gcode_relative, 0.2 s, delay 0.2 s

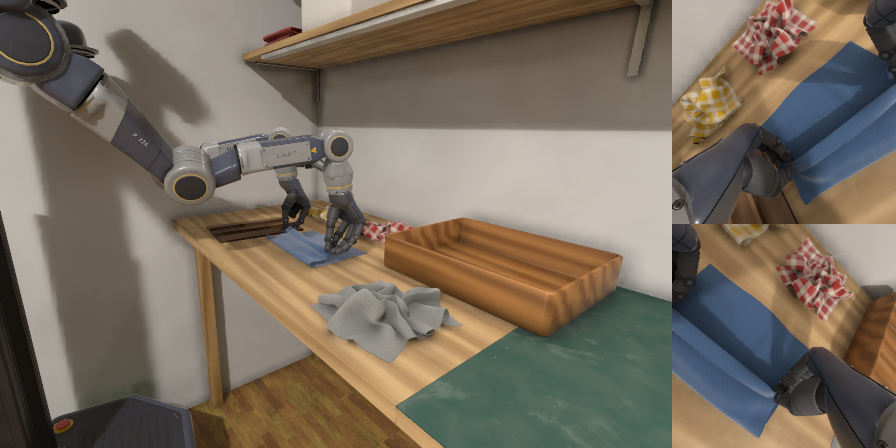R 583 -175 793, -46 -10 -88, 86 19 -47, 0, tips 14 40 125, 20 51 126, 4 49 126, -13 47 121, -27 49 110. L 550 35 793, -47 -4 -88, -88 -7 47, 0, tips 17 -43 122, 24 -55 125, 6 -53 123, -11 -43 56, -22 -41 51. Base. Camera 226 -893 1070, 44 86 -27, 89 -46 1

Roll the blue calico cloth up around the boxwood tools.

T1 G91 G1 X1.5 Y0.3 Z-4.6
T2 G91 G1 X1.3 Y0.4 Z-4.4 A0.0 B0.0 C0.0 S0.5
